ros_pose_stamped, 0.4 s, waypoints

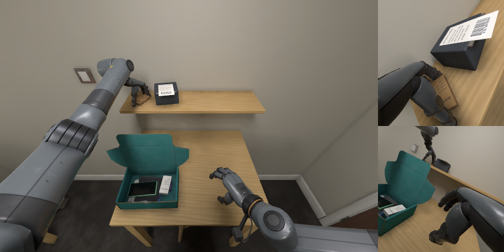R 376 -106 992, 34 35 -87, 88 21 43, 62, tips 17 7 123, 27 86 125, 6 86 125, -16 87 121. L 801 257 1116, 1 0 -100, -90 44 -1, 96, tips 17 13 122, 29 -102 125, 6 -107 125, -18 -107 121. Base. Head 0 42. Camera 134 0 1521, 74 0 -67, 0 -100 0
right_pose: {position: {x: 0.3763, y: -0.1063, z: 0.9924}, orientation: {x: 0.575, y: 0.778, z: 0.251, w: 0.036}}
right_gripper: {position: 0.0623}
right_thumb: {thumb_x: 0.0166, thumb_y: 0.0072, thumb_z: 0.1234}
right_index: {index_x: 0.0271, index_y: 0.0859, index_z: 0.1246}
right_middle: {middle_x: 0.0056, middle_y: 0.0860, middle_z: 0.1245}
right_ring: {ring_x: -0.0162, ring_y: 0.0867, ring_z: 0.1212}
left_pose: {position: {x: 0.8014, y: 0.2570, z: 1.1157}, orientation: {x: -0.528, y: 0.849, z: -0.004, w: 0.002}}
left_gripper: {position: 0.0960}
left_thumb: {thumb_x: 0.0166, thumb_y: 0.0127, thumb_z: 0.1219}
left_index: {index_x: 0.0286, index_y: -0.1017, index_z: 0.1249}
left_middle: {middle_x: 0.0056, middle_y: -0.1066, middle_z: 0.1249}
left_ring: {ring_x: -0.0180, ring_y: -0.1065, ring_z: 0.1207}
base: {forward: 0.0000, left: 0.0000, turn_left: 0.000}
head: {pan: 0.000, tilt: 0.734}

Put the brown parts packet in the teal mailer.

right_pose: {position: {x: 0.3764, y: -0.1068, z: 0.9923}, orientation: {x: 0.575, y: 0.778, z: 0.251, w: 0.036}}
right_thumb: {thumb_x: 0.0167, thumb_y: 0.0071, thumb_z: 0.1234}
right_middle: {middle_x: 0.0056, middle_y: 0.0867, middle_z: 0.1245}
right_ring: {ring_x: -0.0162, ring_y: 0.0865, ring_z: 0.1212}
left_pose: {position: {x: 0.8015, y: 0.2567, z: 1.1130}, orientation: {x: -0.528, y: 0.849, z: -0.004, w: 0.003}}
left_gripper: {position: 0.0931}
left_thumb: {thumb_x: 0.0166, thumb_y: 0.0037, thumb_z: 0.1239}
left_index: {index_x: 0.0286, index_y: -0.1007, index_z: 0.1249}
left_middle: {middle_x: 0.0056, middle_y: -0.1047, middle_z: 0.1248}
left_ring: {ring_x: -0.0180, ring_y: -0.1025, ring_z: 0.1207}
head: {pan: -0.002, tilt: 0.733}
